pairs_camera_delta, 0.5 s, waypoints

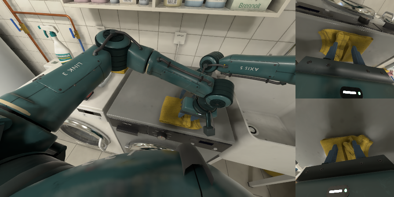R 195 -4 554, -14 59 79, 96 28 -4, 46. L 168 77 480, -10 44 89, -97 -26 2, 44. Base. Head 18 47. Camera 466, 0 -68 -74

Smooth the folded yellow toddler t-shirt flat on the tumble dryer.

R: position x=-9 y=+4 z=+1 rotation rx=-2.7 ry=+9.1 rz=-7.0 | L: position x=-5 y=-1 z=+2 rotation rx=-2.8 ry=+10.2 rz=-5.3 | base forward=+0 left=+0 turn_left=+0.0
